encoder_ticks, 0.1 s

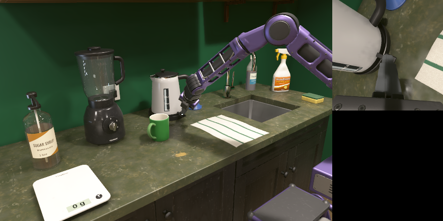R joints -28 44 -3 87 -64 33 -33, 685 184 50, 65 -25 -71, -74 -42 -53, 0. Torso joints 78. Camera -208 887 470, 78 -53 -34, -57 -82 -4
1730,2544,2011,3042,1323,2418,1672,0,78

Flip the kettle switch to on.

1728,2548,2009,3043,1318,2414,1679,0,78
